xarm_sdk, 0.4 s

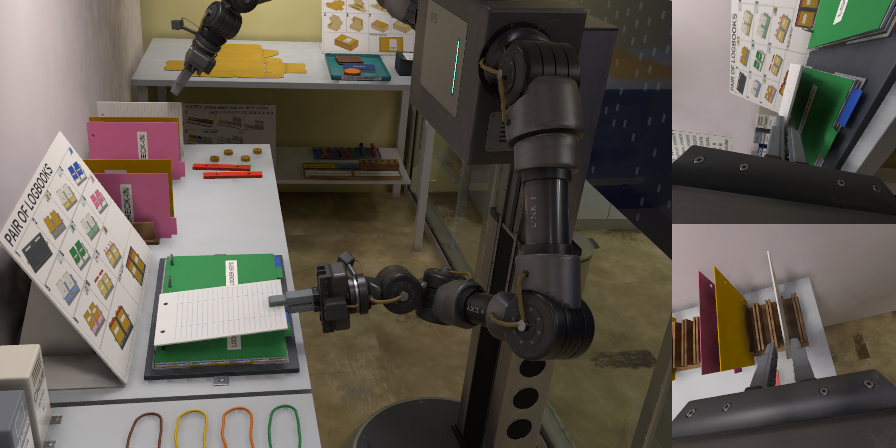R 617 -578 1044, 57 -4 -82, -7 -100 0, 20. L 470 255 925, 99 -5 -9, -9 1 -100, 2. Base. Camera 613 1293 1616, -20 -87 -46, -98 20 5
right.set_servo_cartesian([616.8, -578.2, 1043.7, 180.0, -34.7, -4.0])
right.set_gripper_position(157)
left.set_servo_cartesian([470.2, 254.7, 924.5, -95.4, 0.3, -92.7])
left.set_gripper_position(16)
base.move(0.0, 0.0, 0.0)

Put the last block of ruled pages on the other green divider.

right.set_servo_cartesian([641.6, -579.1, 1009.4, 179.9, -34.9, -4.2])
left.set_servo_cartesian([470.7, 255.0, 914.8, -94.6, 0.1, -92.9])
left.set_gripper_position(0)
base.move(0.0, 0.1, 0.0)
